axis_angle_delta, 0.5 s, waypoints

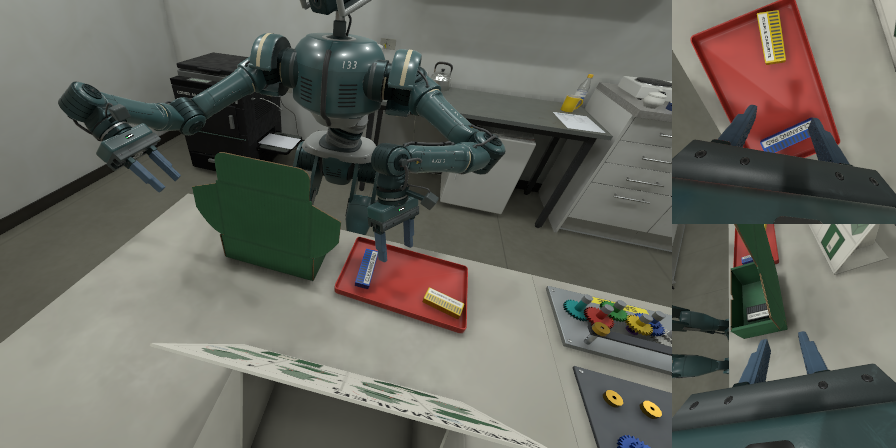R 578 -224 1009, 0 71 -71, 100 0 0, 40. L 502 300 906, 16 25 -95, 80 -59 -2, 73. Base. Camera 1040 290 1387, -75 -19 -63, -29 95 6

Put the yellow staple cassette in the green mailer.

right position: 0.0 0.0 0.0
left position: 4.2 12.7 -1.3; rotation: 0.02 0.00 1.00 21.4
base: 0.0 0.0 0.0
